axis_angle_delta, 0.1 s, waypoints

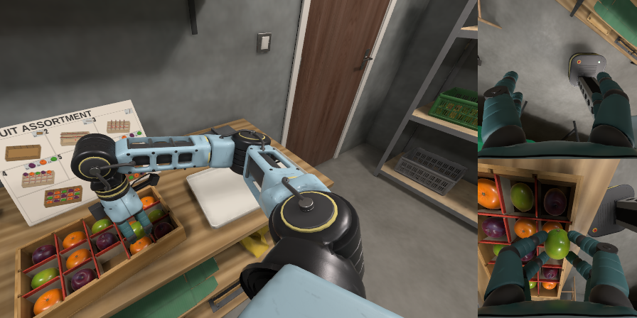R 449 -213 118, -1 0 -100, -96 28 1, 27, tips 19 -21 130, 19 22 131, -19 21 131, -19 -20 131. L 321 385 296, 0 0 -100, 0 -100 0, 112, tips 19 66 131, 19 -66 131, -19 -66 131, -19 66 131. Base. Head -62 38. Camera 93 -76 558, 37 -70 -61, -89 -46 0

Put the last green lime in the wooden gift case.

right position: 3.0 5.4 -0.7; rotation: 0.04 -0.07 -1.00 5.5; gripper: 1.2; thumb: 0.0 0.7 -0.2; index: 0.0 -1.3 -0.4; middle: 0.0 -1.1 -0.4; ring: 0.0 1.3 -0.4
left position: 0.0 0.0 0.0; rotation: -0.86 -0.48 0.17 0.1
base: 0.0 0.0 0.0
head: 0.1 0.0
